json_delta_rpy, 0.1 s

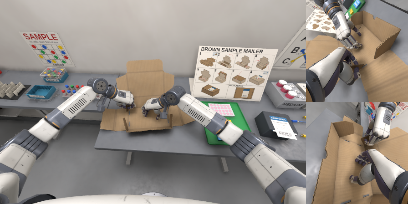R 523 37 17, 0 1 -100, 30 96 1, 52, tips 16 13 124, 22 80 125, 4 81 125, -12 81 121, -28 83 109. L 553 169 37, 15 2 -99, -14 99 0, 0, tips 14 -34 107, 20 -48 106, 7 -48 64, -10 -43 56, -22 -42 51. Base. Head 3 50. Camera 122 4 619, 64 4 -77, 6 -100 0

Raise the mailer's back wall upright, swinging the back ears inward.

{"right": {"grip": 0.51}, "left": {"position": {"x": -2.2, "y": 1.0, "z": -2.8}, "rotation": {"roll": 0.7, "pitch": -3.5, "yaw": 0.5}}}
